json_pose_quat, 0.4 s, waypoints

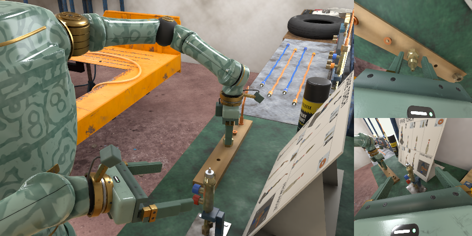R 497 -22 208, 55 79 -26, 82 -57 0, 110. L 470 429 53, -1 0 -100, 32 -95 0, 47. Base. Camera 719 -432 602, -39 78 -48, 90 44 -1
{"right": {"position": [0.497, -0.022, 0.208], "rotation": [0.280, -0.704, -0.368, -0.540], "gripper": 0.110}, "left": {"position": [0.470, 0.429, 0.053], "rotation": [0.001, -0.986, -0.164, 0.003], "gripper": 0.047}, "base": [0.000, 0.000, 0.000]}

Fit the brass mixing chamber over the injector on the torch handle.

{"right": {"rotation": [0.280, -0.704, -0.366, -0.540]}, "left": {"position": [0.470, 0.429, 0.043], "rotation": [0.001, -0.987, -0.159, 0.001], "gripper": 0.042}, "base": [0.000, 0.000, 0.001]}
